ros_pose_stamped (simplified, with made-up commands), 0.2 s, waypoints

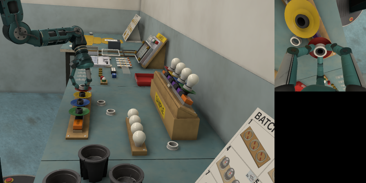R 354 163 876, 1 1 -100, -68 73 0, 34, tips 0 -26 152, 22 13 153, -22 13 153. Base. Camera 643 -1067 1318, -2 94 -34, 100 5 7
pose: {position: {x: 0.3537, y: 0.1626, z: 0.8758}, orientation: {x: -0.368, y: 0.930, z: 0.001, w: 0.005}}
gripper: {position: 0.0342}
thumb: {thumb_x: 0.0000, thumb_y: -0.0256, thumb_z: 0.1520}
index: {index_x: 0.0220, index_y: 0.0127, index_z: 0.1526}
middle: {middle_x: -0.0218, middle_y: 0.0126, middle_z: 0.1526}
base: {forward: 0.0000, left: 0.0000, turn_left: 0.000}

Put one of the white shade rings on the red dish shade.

pose: {position: {x: 0.3531, y: 0.1634, z: 0.8745}, orientation: {x: -0.343, y: 0.939, z: -0.001, w: -0.001}}
gripper: {position: 0.0195}
thumb: {thumb_x: 0.0000, thumb_y: -0.0203, thumb_z: 0.1503}
index: {index_x: 0.0137, index_y: 0.0076, index_z: 0.1495}
middle: {middle_x: -0.0139, middle_y: 0.0067, middle_z: 0.1494}
base: {forward: 0.0001, left: 0.0000, turn_left: 0.000}
